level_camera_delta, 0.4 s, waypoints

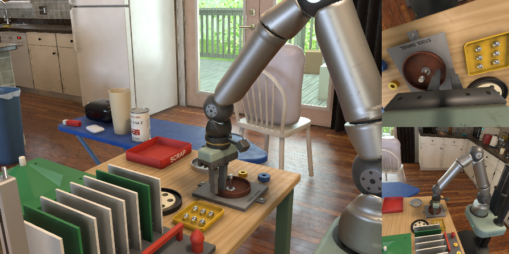R 62 494 967, 0 100 0, -70 -1 -72, 24. Base. Camera 533, -1 32 95, 100 2 0

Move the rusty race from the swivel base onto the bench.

R500510499500500500500 B500500500
